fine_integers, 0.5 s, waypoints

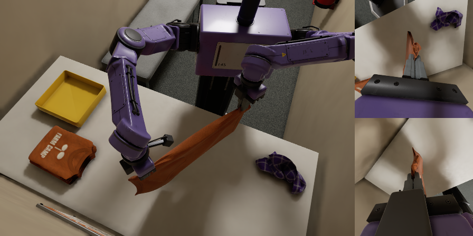R 621 -323 383, 8 6 -99, -79 -61 -11, 6. L 364 -7 384, 8 5 -99, 79 61 10, 5. Base. Camera 826 -230 1093, -49 0 -87, -5 100 2
62097,-32349,38256,-27357,13410,-726,594,36433,-666,38403,13594,27716,1324,504,0,0,0

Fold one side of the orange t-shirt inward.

60563,-34012,40379,-25740,15694,-1217,406,41420,1945,40523,15909,26056,1918,338,1,0,-1
